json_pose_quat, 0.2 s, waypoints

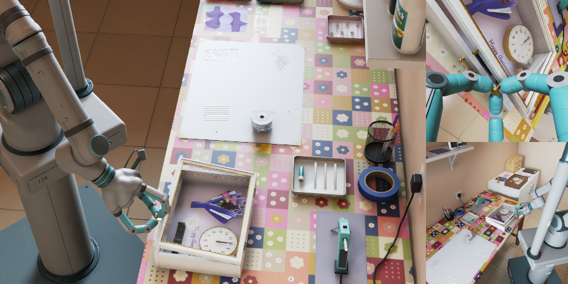R 430 126 84, 51 44 -74, 85 -41 34, 13, tips 0 -17 162, 15 8 158, -14 6 161. Camera 1428 -436 1520, -56 42 -71, 62 78 -3
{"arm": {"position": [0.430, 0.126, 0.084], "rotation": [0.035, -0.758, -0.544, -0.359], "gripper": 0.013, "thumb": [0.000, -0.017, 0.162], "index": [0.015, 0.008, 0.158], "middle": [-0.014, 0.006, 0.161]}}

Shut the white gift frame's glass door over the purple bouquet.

{"arm": {"position": [0.426, 0.124, 0.060], "rotation": [0.035, -0.755, -0.542, -0.367], "gripper": 0.000, "thumb": [0.000, -0.012, 0.158], "index": [0.015, 0.007, 0.161], "middle": [-0.008, 0.003, 0.156]}}
